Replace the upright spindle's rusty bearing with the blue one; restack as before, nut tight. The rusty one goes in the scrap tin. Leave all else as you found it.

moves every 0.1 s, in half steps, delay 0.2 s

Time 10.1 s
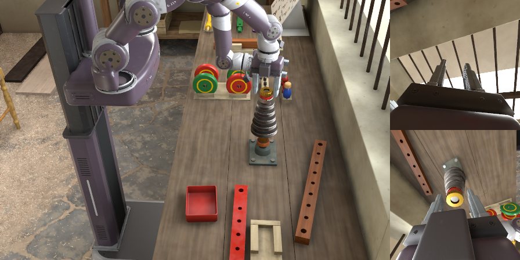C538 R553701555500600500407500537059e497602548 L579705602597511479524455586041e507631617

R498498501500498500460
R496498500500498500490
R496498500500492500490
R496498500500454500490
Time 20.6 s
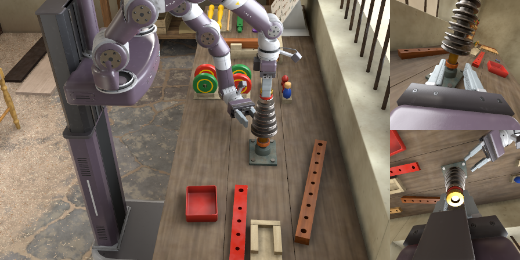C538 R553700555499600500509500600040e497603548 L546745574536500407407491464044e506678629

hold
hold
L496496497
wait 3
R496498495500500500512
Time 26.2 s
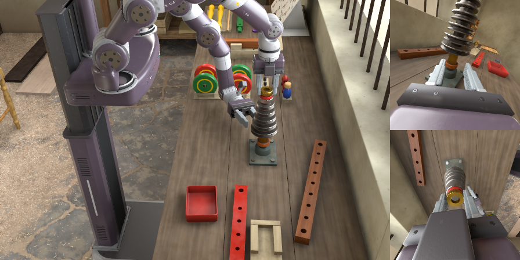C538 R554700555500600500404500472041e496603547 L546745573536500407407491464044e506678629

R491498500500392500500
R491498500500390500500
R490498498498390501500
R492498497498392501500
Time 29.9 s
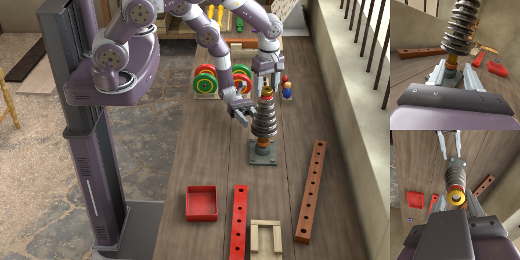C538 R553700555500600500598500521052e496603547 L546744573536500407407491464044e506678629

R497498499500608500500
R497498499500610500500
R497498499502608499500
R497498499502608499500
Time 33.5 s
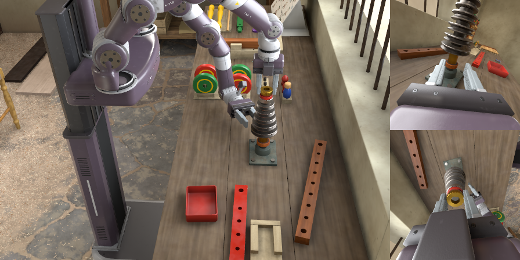C538 R554700555500600500400500493041e496603547 L546745573536500407407491464044e506678629

R492498502500388500500
R491498500500390500500
R491498500500392500500
R490498498498388501500
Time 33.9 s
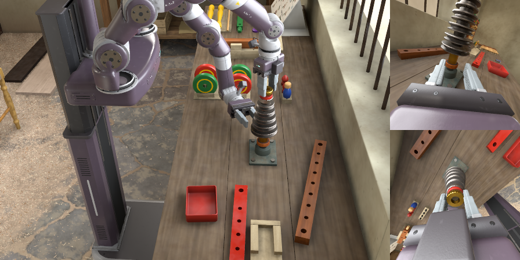C538 R554700555501600500438500422041e496603547 L546745573536500407407491464044e506678629

R490498498498390501500
R492498497499390503500
R491498495499392503500
R491498495498390501500
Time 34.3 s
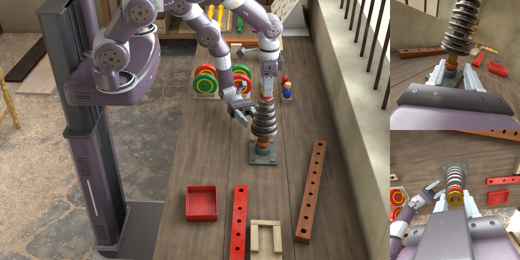C538 R554699555501600501517500401040e496602547 L546744573536500407407491464044e506678629

R491498495498390501500
R491498495498390501500
R493498495498390501500
R492498493497390499500
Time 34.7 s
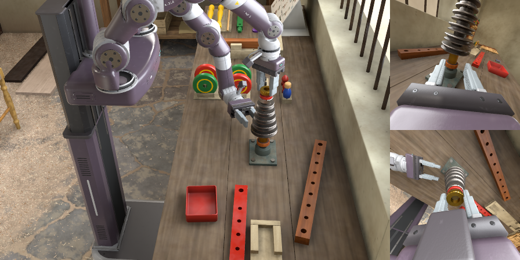C538 R554699556500600501584500446040e496603547 L546745574536500407407491464044e506678629

R492498493497390499500
R492498493497388499500
R495498494497392499500
R495498494497392499500
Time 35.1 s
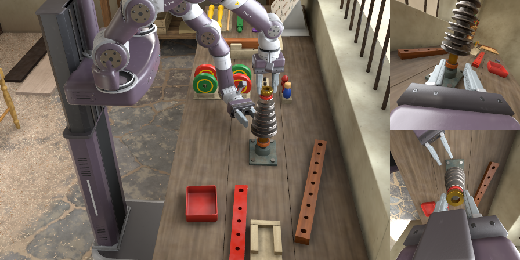C538 R554699556499600501596500527040e496603547 L546744574536500407407491464044e506678629

R495498494499390498500
R495498494499390498500
R495498494499390498500
R496498495499416498500
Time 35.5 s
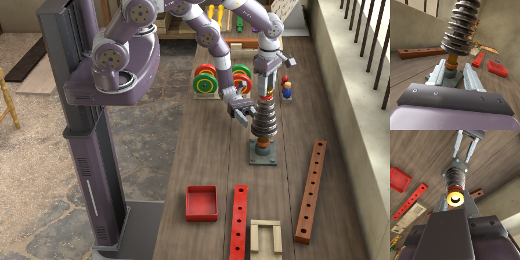C538 R553699556499600500545500589040e496603547 L546744574536500407407491464044e506678629

R496498495499458498500
hold
hold
R496498495500502500512
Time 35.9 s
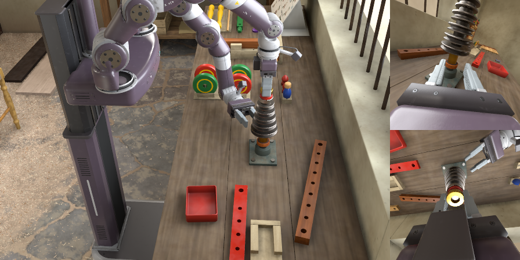C538 R553699555499600500508500600040e496603548 L546744573536500407407491464044e506678629

hold
hold
hold
R498498501499506498500
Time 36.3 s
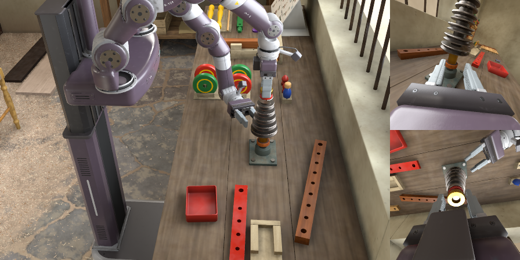C538 R553699555499600500509500600052e496603547 L546744573536500407407491464044e506678629

R498498501500542500500
R497498499500582500500
R499498498500600500500
R497498499500600500500
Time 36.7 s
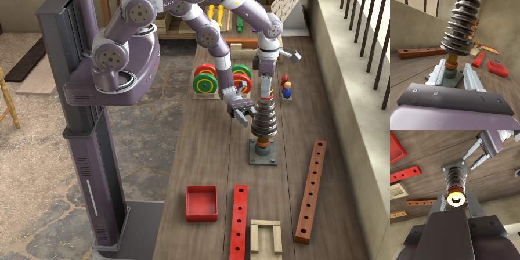C538 R553699555499600500539500592052e496603547 L546744573536500407407491464044e506678629

R497498499500602500500
R498498501500602500500
R498498501499602498500
R497498499499602498500
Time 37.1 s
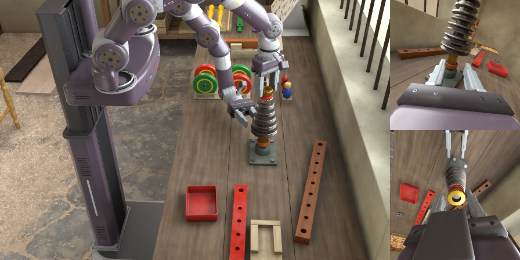C538 R553699555499600500592500539052e496603547 L546744573536500407407491464044e506678629

R497498499500600500500
R497498499502602499500
R498498501502602499500
R498498501500600500500
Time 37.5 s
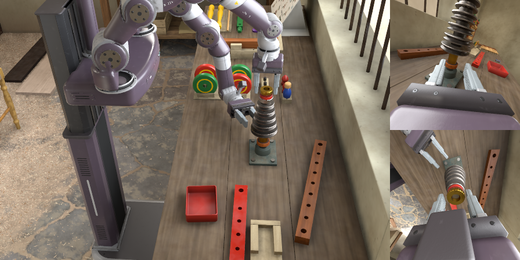C538 R553699555500600500589500454052e496602547 L546744573536500407407491464044e506678629

R497498499500600500500
R497498499500600500500
R497498499500600500500
R497498499500594500500
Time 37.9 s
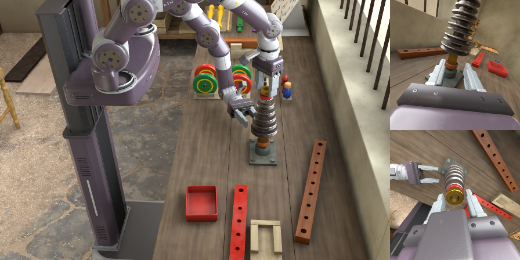C538 R553699555500600500533500405052e496602547 L546744573536500407407491464044e506678629

R497498499502558499500
hold
R498498501500502500500
R498498501500500500460
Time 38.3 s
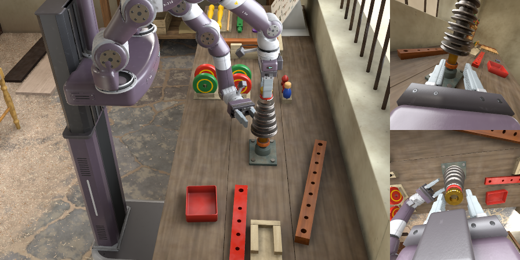C538 R553699555500600500498500400052e496602547 L546744573536500407407491464044e506678629

R497498499500500500460
R498498496500500500460
hold
R498498496500492500500
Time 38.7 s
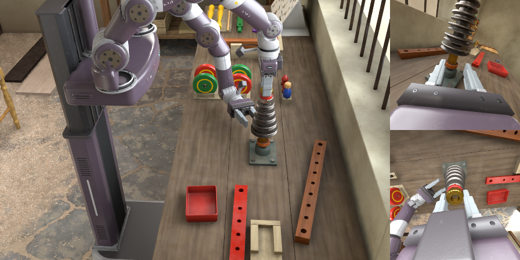C538 R553699555500600500497500400040e496602547 L546744574536500407407491464044e506678629

R498498496500456500500
R498498496500418500500
R498498496500402500500
R496498497500398500500
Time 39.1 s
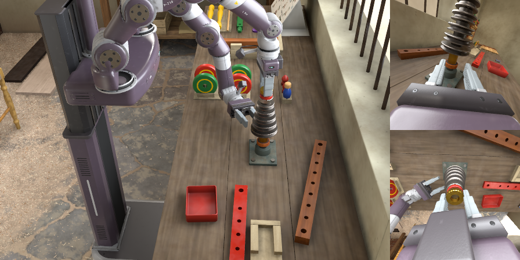C538 R553699555500600500529500404040e496603547 L546744573536500407407491464044e506678629

R496498497499398498500
R496498497499398498500
R496498497500398500500
R496498500499398498500
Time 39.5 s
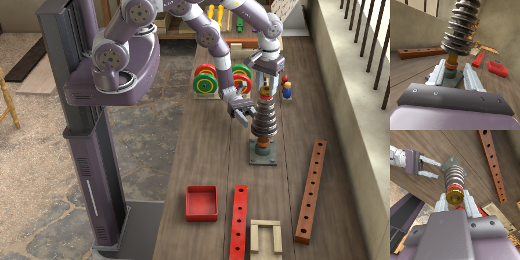C538 R554699555500600501587500451040e496602547 L546745573536500407407491464044e506678629

R496498500499398498500
R495498498499398498500
R493498499499398498500
R493498499500398500500
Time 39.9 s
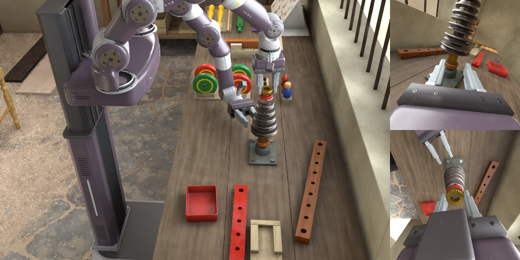C538 R554699555500600500597500525040e496603547 L546745573536500407407491464044e506678629

R493498499500400500500
R491498500500400500500
R490498498500400500500
R490498498500406500500
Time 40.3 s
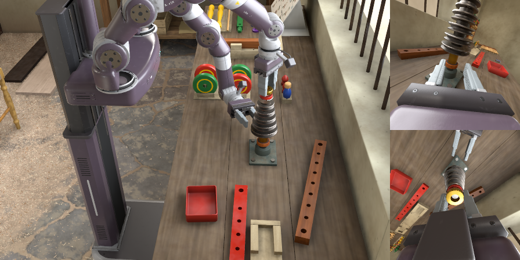C538 R554699555500600500543500590040e496603547 L546745573536500407407491464044e506678629

R490490498500442500500
R492484497499478503500
R492486497
hold
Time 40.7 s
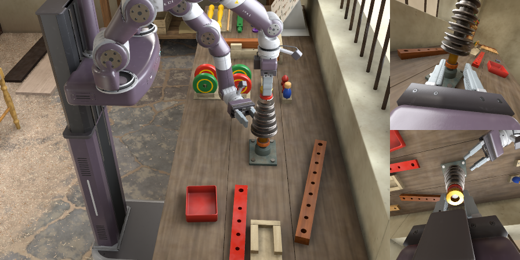C538 R553698555500600500508500600040e495602547 L546744573536500407407491464044e506678629

R500496500
hold
hold
hold
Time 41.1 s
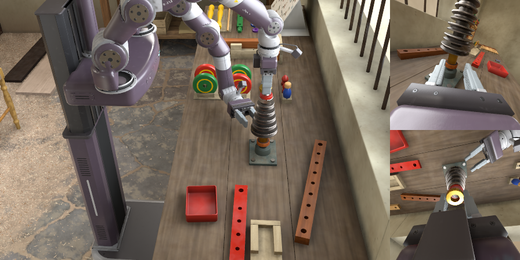C538 R553697555499600500508500600040e495602547 L546744573536500407407491464044e506678629

R495496498
hold
hold
hold
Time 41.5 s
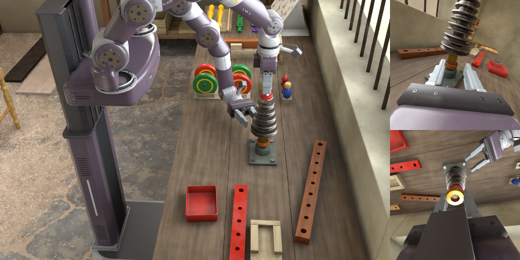C538 R553697555499600500508500600040e495601547 L546744573536500407407491464044e506678629

R498488501500516500500
R493478499500532500500
R469482490500538500500
R444494480500538500500
R420498472500536500500
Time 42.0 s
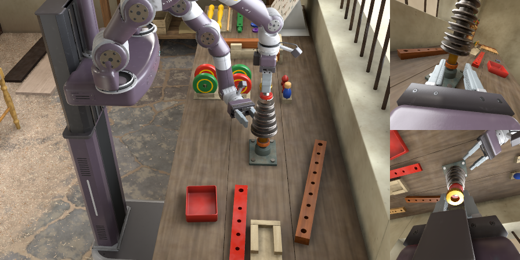C538 R552694555499600500524500597040e493598547 L546744573536500407407491464044e506678629

R403502464500536500500
R398508462500536500500
R400520463501536502500
R412544469499538503500e487490486 Le502500499
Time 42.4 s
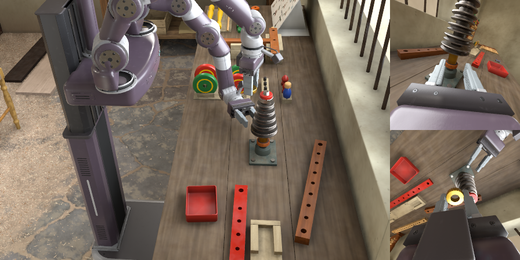C538 R534695548501600500550499587040e481589543 L546744573536500407407491464044e506678629

R431568475499538503500
R452590483498538501500
R473600491500538500500
R488602497500536500500
